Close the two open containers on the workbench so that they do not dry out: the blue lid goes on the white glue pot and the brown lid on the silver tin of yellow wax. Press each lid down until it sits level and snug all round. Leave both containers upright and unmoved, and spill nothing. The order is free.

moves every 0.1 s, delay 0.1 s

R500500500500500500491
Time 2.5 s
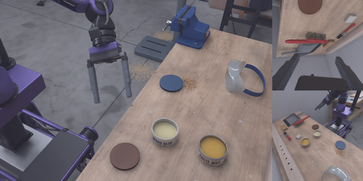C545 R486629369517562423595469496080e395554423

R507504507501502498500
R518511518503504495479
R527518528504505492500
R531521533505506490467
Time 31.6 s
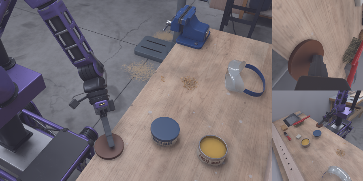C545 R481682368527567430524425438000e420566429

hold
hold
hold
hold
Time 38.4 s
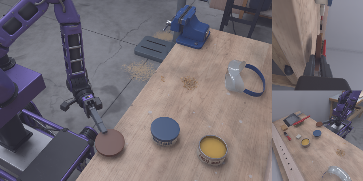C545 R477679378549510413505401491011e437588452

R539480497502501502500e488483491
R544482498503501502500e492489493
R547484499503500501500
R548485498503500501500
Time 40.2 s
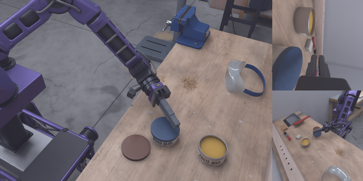C545 R533666374545520413509402482005e443591441

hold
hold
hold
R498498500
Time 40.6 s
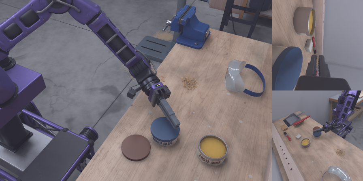C545 R533666374545520413509402482005e443591441

R490490497504501502500
R481482495508502504505
R471480492511503505505
R467487492514502506495
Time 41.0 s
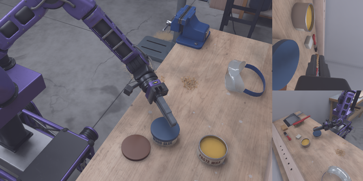C545 R527660373542528414513404475005e435580438

R465497492515501507500
R466509491515501507500
R467522492515501507500
R469530493515500507500
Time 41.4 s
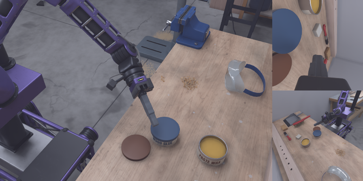C545 R514659370538547421520412457000e425570432

R474530494512499506500
R481526496509499505500
R490516498
R497506499502500501500
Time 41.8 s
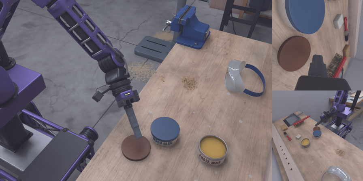C545 R503672367534564431528423443000e422567426

hold
hold
hold
hold
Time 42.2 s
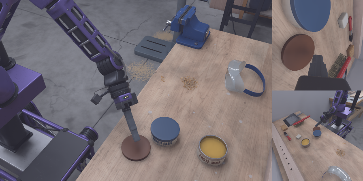C545 R502673367533565432529424441000e422567426

hold
hold
hold
hold
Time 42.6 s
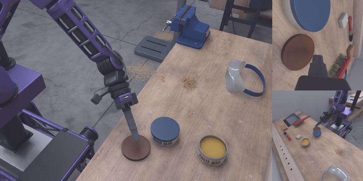C545 R502673367533565432529424441000e422567426

hold
hold
R503508499
R506517497
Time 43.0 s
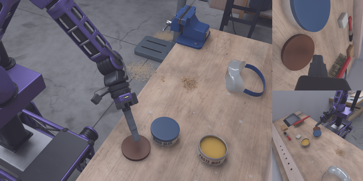C545 R502673367533565432529424441000e422567426

R507519496
R505517497
R503514499
R501510500
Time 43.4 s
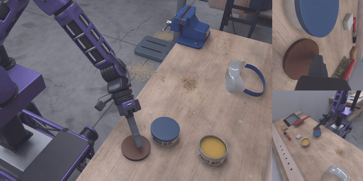C545 R504680366533565432529424441000e428572426

R497505502
R492503505
R485503509
R479503512
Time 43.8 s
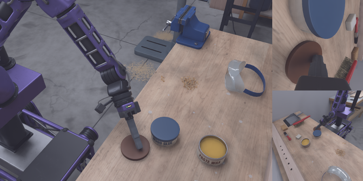C545 R503683367534565432528424442000e428572427

R474503515
R471504516
R473504515
R476504513
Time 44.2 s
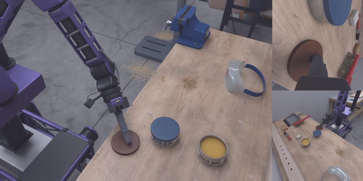C545 R494682373534564432528423442000e424569430

R481504511
R487504507
R492504503
hold
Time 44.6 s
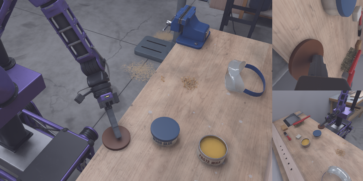C545 R487682377534565432528424442000e420566431

R498503501
hold
hold
hold
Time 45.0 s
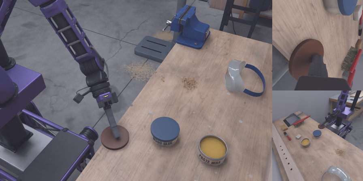C545 R486683377534565432528424442000e420566431

hold
hold
hold
hold
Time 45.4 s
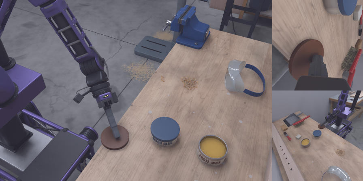C545 R486683377534565432528424442000e420566431

hold
hold
R498503501
R497503501
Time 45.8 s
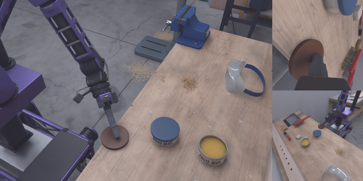C545 R486683377534565432528424442000e420566431

R495503502
R494504503
hold
hold
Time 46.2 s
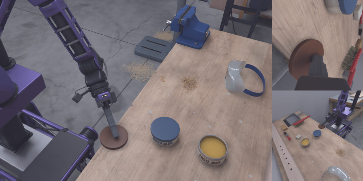C545 R485683378534565432528424442000e419566431

hold
hold
hold
hold
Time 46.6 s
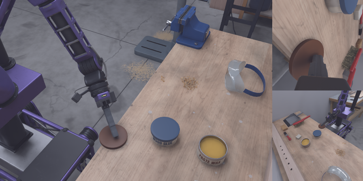C545 R484683378534565432528424442000e419566431

hold
hold
hold
hold
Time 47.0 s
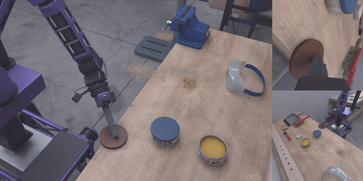C545 R484683378534565432528424442000e419566431

hold
hold
hold
hold
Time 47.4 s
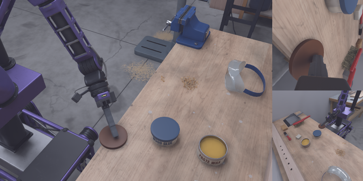C545 R484683378534565432528424442000e419566431

hold
hold
hold
hold
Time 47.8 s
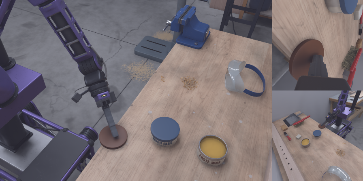C545 R484683378534565432528424442000e419566431

R498498501
R498493502500500500510
R495489506494499498507
R491488512489499495509
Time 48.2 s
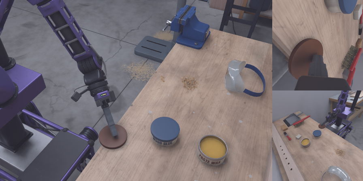C545 R484681378534565432528424442000e417565431

R489492517486498493500
R488498518485497492508
R488501519484497492500
R488501518485497492508
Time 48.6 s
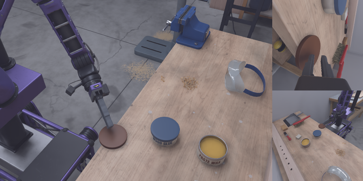C545 R479678385541547422522412458016e419567439

R491504515485497491500
R493509511485497491510
R497515507485497492500
R498516504486498492500
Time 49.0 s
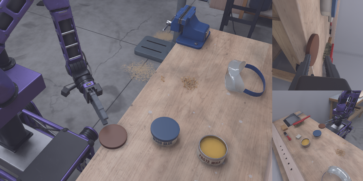C545 R475681392550523416511403480034e429579452

R499511502492499495500
hold
hold
hold
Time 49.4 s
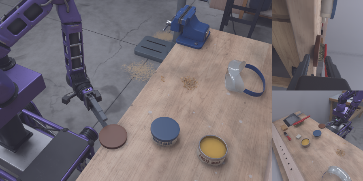C545 R474685393552509415504400492034e437593460

hold
hold
hold
hold
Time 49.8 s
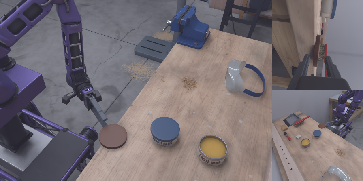C545 R474685393552509415504400492034e437592460

hold
hold
hold
hold
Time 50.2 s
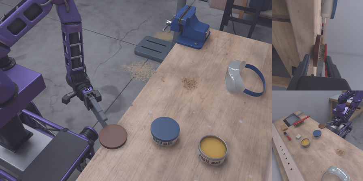C545 R474685393552509415505400492034e437592460

R504501493
R508501486
R507502487
R504502492500500500488
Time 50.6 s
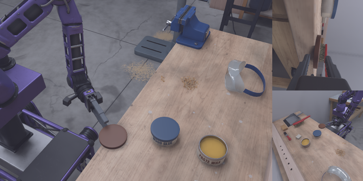C545 R476686390552509415505400492034e438593458

R502501496
R501499498500500500478
hold
R500499500
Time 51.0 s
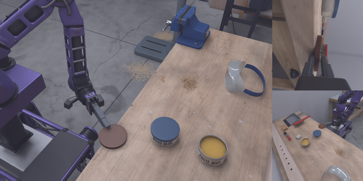C545 R477686387552509415504400492011e439593457

hold
R500500501500499500496
R500500501500500500504
R500500500500500500500
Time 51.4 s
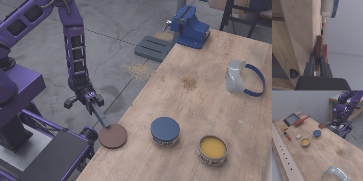C545 R477685387553509415504400493010e439593457

hold
hold
hold
hold
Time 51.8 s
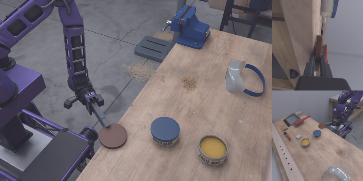C545 R477685387553509415504400493010e439593457

hold
hold
hold
hold
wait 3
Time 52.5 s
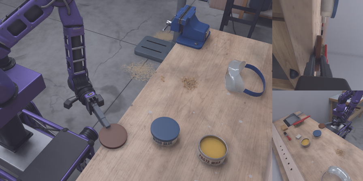C545 R477685387553509415504400493010e439593457

hold
hold
hold
hold
hold
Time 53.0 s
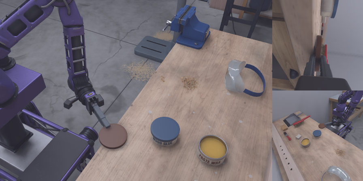C545 R477685387553509415504400493010e439593457

R502487499
R505474498501500501500
R510469497502501501500
R517470495502501501500e479471488
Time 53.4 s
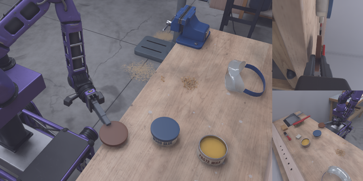C545 R478680387553509416505400492010e435587455

R528472494502501501500
R538474494503502502500
R545478493503502502500
R548482493503501501500
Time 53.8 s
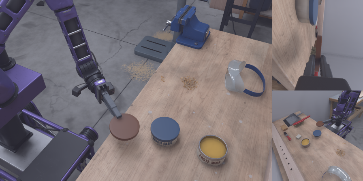C545 R490667384550514415507401488010e428576449

R550488492502501501500
R551493491502502501500
R551499491502502501500
R551503492502501501500
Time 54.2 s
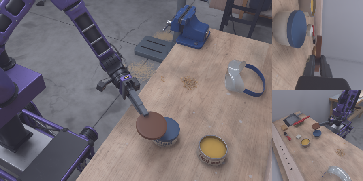C545 R512661381547517414508402485010e431578444

R552506492501501501500
R552507492501501501500
R551507492502501500500
R550506492502501500500
